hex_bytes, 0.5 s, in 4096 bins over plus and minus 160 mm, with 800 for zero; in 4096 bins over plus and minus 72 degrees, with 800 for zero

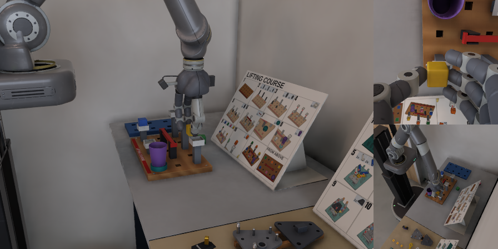R 14 331 961, -2 100 5, -29 -6 96, 27, tips 0 -24 176, 30 21 178, 0 26 178, -30 23 178. Base. Camera 1282, 0 32 95, 100 1 0

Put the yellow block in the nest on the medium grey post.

72B89586B8018047F5ED180081C7FC8007F18018007E68028007F0801800800800
